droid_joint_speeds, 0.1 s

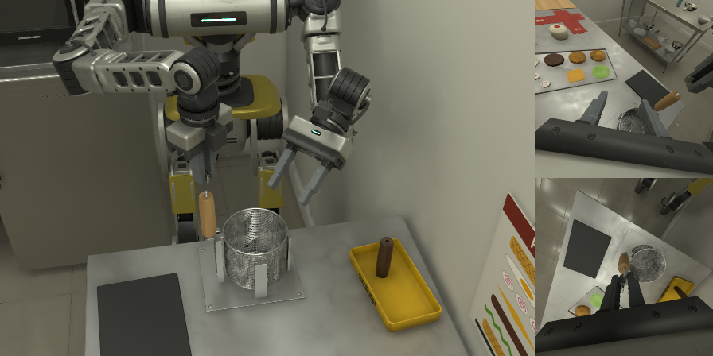R joints 96 9 -73 63 -93 109 -172, 521 -42 1130, 0 0 -100, -73 69 0, 14. L joints 43 2 -2 104 36 -99 160, 562 104 1117, 59 -56 -58, -69 -73 0, 56. Torso joints 457. Camera 1418 -7 1891, -75 6 -65, 9 100 0

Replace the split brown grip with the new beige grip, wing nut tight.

[0.18, 0.05, -0.53, 0.01, 0.38, -0.36, 0.00, 1.00, 0.05, 0.00, 0.00, 0.00, 0.01, -0.04, 0.02, 0.49, -0.019]
